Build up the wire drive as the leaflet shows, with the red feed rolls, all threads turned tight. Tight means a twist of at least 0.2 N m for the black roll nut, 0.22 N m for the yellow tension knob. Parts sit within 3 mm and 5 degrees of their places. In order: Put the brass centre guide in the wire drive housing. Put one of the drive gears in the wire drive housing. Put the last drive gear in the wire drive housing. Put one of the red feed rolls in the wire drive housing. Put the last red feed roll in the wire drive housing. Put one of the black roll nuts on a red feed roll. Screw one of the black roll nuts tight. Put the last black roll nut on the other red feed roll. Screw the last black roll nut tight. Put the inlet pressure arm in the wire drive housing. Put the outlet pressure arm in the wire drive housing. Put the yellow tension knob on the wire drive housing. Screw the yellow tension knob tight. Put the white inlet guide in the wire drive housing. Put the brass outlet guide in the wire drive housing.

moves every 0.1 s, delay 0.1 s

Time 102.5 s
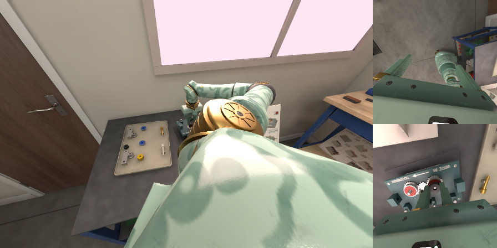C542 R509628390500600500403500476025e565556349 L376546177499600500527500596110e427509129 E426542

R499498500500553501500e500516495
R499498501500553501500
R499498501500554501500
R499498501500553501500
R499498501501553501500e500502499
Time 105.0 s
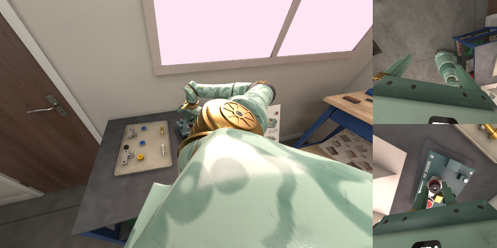C542 R508628390500600500412500548035e565555349 L376546177499600500527500596110e427509129 E426542

R501500500500446500500
R500499500500446500500e498491503
R500499500500446500500
R501500500500446500500
R501500499500446500500e500491501
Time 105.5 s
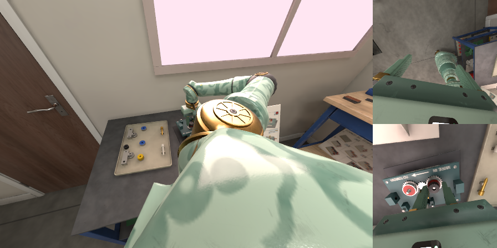C542 R508628390500600499411500454035e564549351 L376546177499600500527500596110e427509129 E426542

R500499499500446500500
R500499500500446500500e498493502
R501500501500446500500
R501500500500446500500
R500500500501446500500e499495501
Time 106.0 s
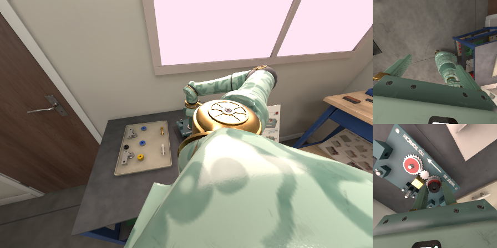C542 R509628390501600500490500401035e562544352 L376546177499600500527500596110e427509129 E426542

R500500500500445500500
R501499500500445500500
R500499500500446500500e497494502
R500500500500446500500
R500500501500446500500
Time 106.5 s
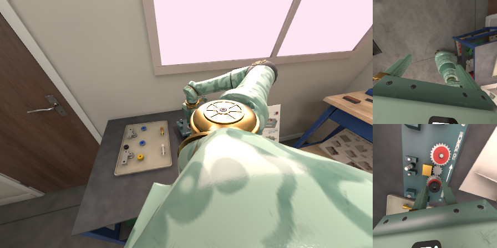C542 R509628390500600500578500437035e561540353 L376546177499600500527500596110e427509129 E426542

R500500501500449500500e497496502
R500499500500463500500
R500499500500478500500
R500500500500490500500
R500500500500497500465
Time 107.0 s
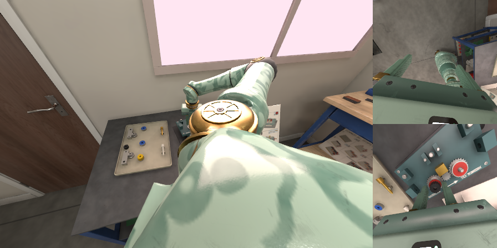C542 R508628391500600500600500500035e560538354 L376546177499600500527500596110e427509129 E426542

hold
hold
hold
R499499500500504500500
R500499499500523500500
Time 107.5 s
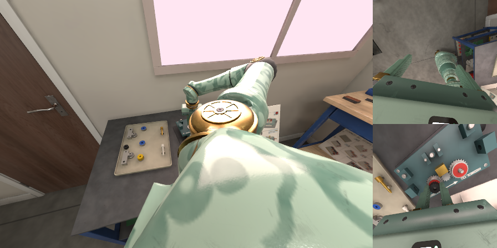C542 R509628391500600500600500500024e560538354 L376546177499600500527500596110e427509129 E426542

R500499499500544500500e503505498
R500500499500554500500
R500500499500556501500e503508498
R500500499500557501500
R500500499500557501500e503508498
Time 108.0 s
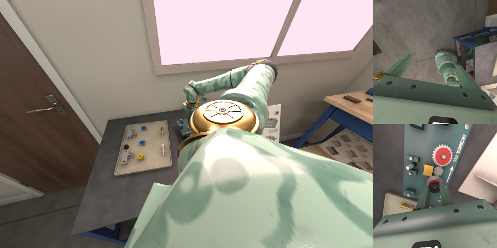C542 R509627391501600500568500427024e561539353 L377546177499600500527500596110e428509129 E426542

R500500499500557500500
R500499499500556500500e503509498
R500499498500556501500
R499499498500556501500e504510497
R499499498500556500500
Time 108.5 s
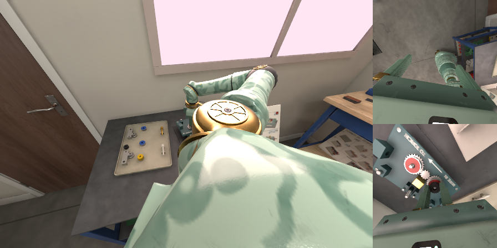C542 R509628390500600500472500404024e562544352 L376546177499600500527500596110e427509129 E426542

R499499498500556500500e504510497
R499499498500556501500
R499499499500556501500e503510496
R499499499499556501500
R499499499499557501500e501513497
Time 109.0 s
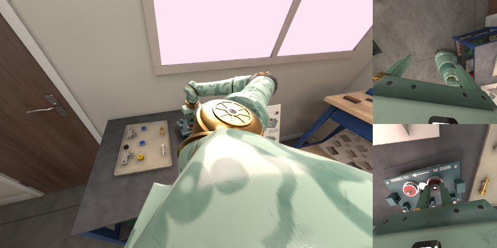C542 R509628390500600500403500474024e564548351 L376546177499600500527500596110e427509129 E426542

R499499499500557501500
R499499499500557501500e503514495
R499499499500556501500
R499499500500556501500e502515495
R499499500500556501500
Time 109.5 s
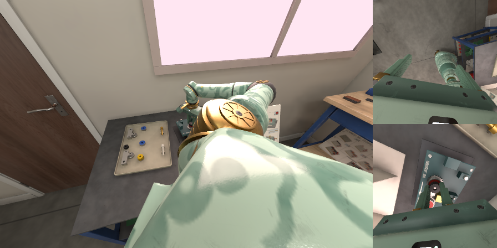C542 R509628390500600500428500570024e565554349 L376546177499600500527500596110e427509129 E426542

R499499500500556501500e501518494
R499499500500557501500
R500499500500557501500
R500499501500556501500e500519493
R500499501501556501500
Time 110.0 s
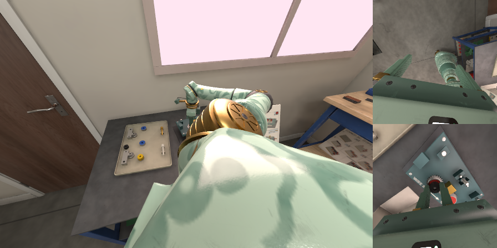C542 R508628390501600500523500597024e565562347 L376546177499600500527500596110e427509129 E426542

R500499501501557501500
R501499501501553501500e497518493
R501499501500534501500
hold
hold
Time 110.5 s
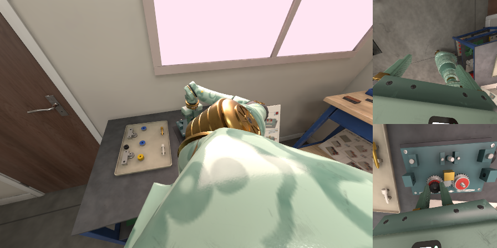C542 R508629390500600500586500551024e564571344 L376546177499600500527500596110e428509129 E426542

hold
R501499501501500500511
hold
hold
hold
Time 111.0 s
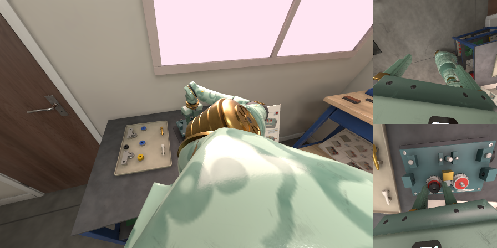C542 R508628391500600501587499550035e563571344 L376546177499600500527500596110e427509129 E426542

R500500499500496500500
R499500499500477500500
R499499499500457500500e503486505
R499499499500447500500
R499499499500445500500e502483506
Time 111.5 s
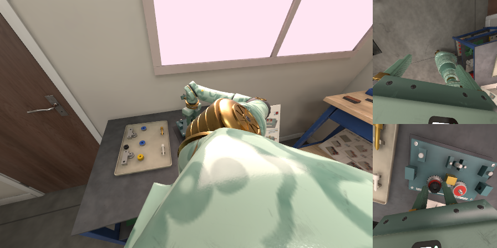C542 R508628390500600501559500581035e564568345 L376546177499600500527500596110e427509129 E426542

R499498500500445499500
R500498500500445499500e501484505
R500499499500445500500
R501500499500445500500e500486504
R500500499500445500500
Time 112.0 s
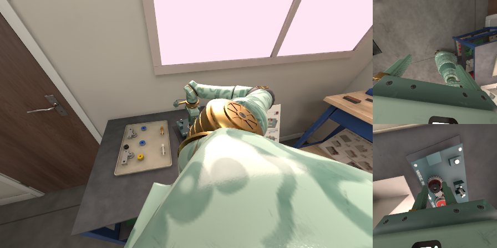C542 R508628390500600500462500593035e565559348 L376546177499600500527500596110e428509129 E426542

R500500500500445500500e499487504
R500499500500445500500
R501499500501445500500e499489503
R501500499501445499500
R501500499500445500500e498491503
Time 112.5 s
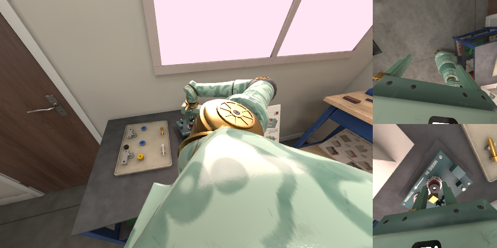C542 R508628390500600500402500518035e564552350 L376546177499600500527500596110e428509129 E426542

R500499500500445500500
R501499500500445500500
R501500499500444500500e497491503
R501500500500445500500
R500499501501445500500e498493502
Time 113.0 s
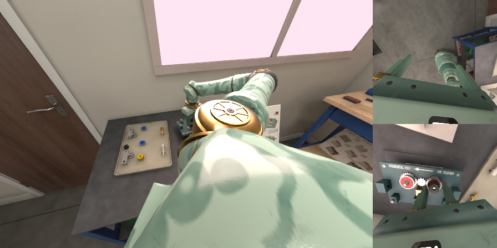C542 R509627390500600499433500426035e563546351 L376546177499600500527500596110e428509129 E426542

R500499500500445500500
R501500500500445500500e499493501
R501500500500445500500
R500500500500445500500e497493502
R500499500500444500500
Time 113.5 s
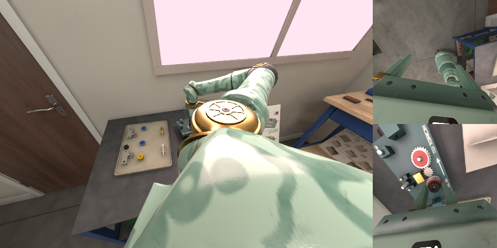C542 R509627390500600500526500404035e562542353 L376546177499600500527500596110e427509129 E426542

R500499501500445500500e497495502
R500499501500445500500
R500500500501445500500e497496502
R500500500501447500500
R500500500500462500500
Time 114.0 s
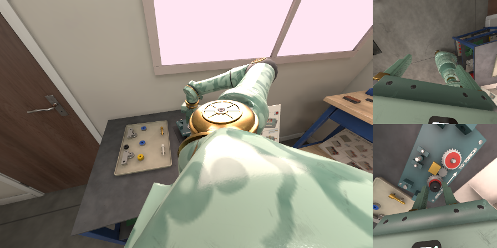C542 R508627391500600501596500471035e561539353 L376546177499600500527500596110e427509129 E426542

R501501500500478500500
R501501500500491500500
R500501500500497500500
hold
hold
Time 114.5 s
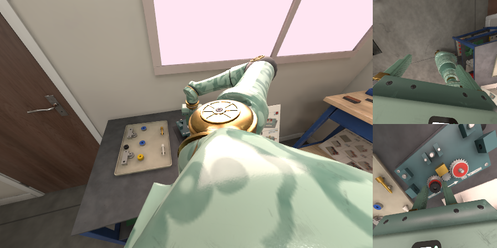C542 R509628391500600501600500500035e560537354 L376546177499600500527500596110e427509129 E426542

R500500500500501500465
hold
R500499500500500500500
hold
R499499500500504500500e502505499
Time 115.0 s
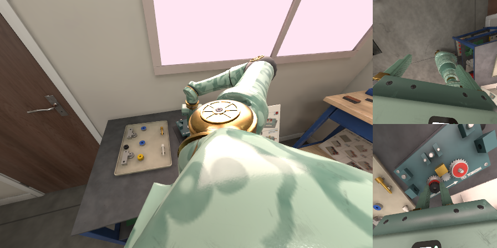C542 R509628391500600500600500500024e559537354 L376546177499600500527500596110e427509129 E426542

R500499499500523500500
R500499499500543500500
R500499499500554500500e502504499
R500499499500555501500
R500499499500556501500e503508498
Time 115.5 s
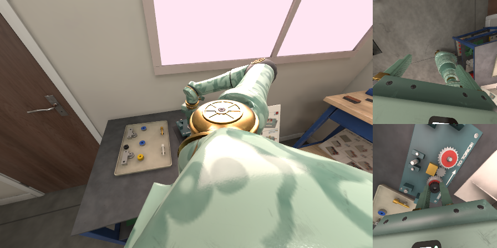C542 R509628391501600500581500441024e560539353 L376546177499600500527500596110e427509129 E426542

R500499499500556501500
R500499498500556501500e503508498
R499499498500556501500
R499499498500556501500e504509497
R499499498500556500500
